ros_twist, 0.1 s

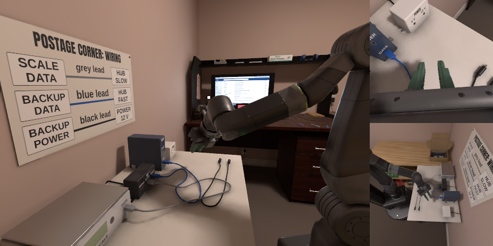R 431 -293 84, 25 -60 -76, -92 -38 0, 23. Camera 551 382 334, -11 -97 -21, -99 12 -2

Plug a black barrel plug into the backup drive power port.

twist: {linear: {x: -0.076, y: -0.005, z: -0.002}, angular: {x: 0.00, y: 0.00, z: -0.75}}
gripper: {position: 0.023}
